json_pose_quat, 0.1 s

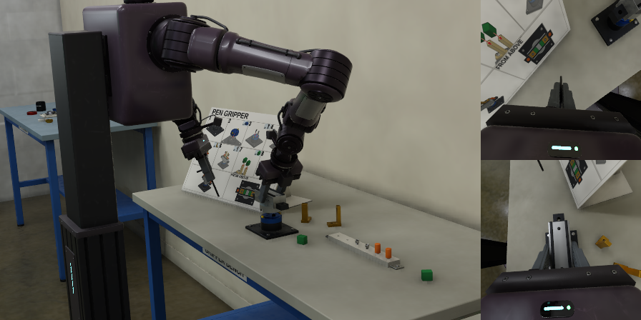R 376 -25 99, 0 54 -84, 100 0 0, 40. L 321 235 110, 25 -23 -94, -65 -76 1, 5. Base. Camera -551 -1636 621, 45 86 -22, 88 -47 -5
{"right": {"position": [0.376, -0.025, 0.099], "rotation": [0.198, -0.680, -0.678, -0.198], "gripper": 0.040}, "left": {"position": [0.321, 0.235, 0.110], "rotation": [0.065, 0.923, -0.343, 0.162], "gripper": 0.005}, "base": [0.000, 0.000, 0.000]}

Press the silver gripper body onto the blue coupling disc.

{"right": {"rotation": [0.198, -0.680, -0.677, -0.198], "gripper": 0.000}, "left": {"gripper": 0.000}}
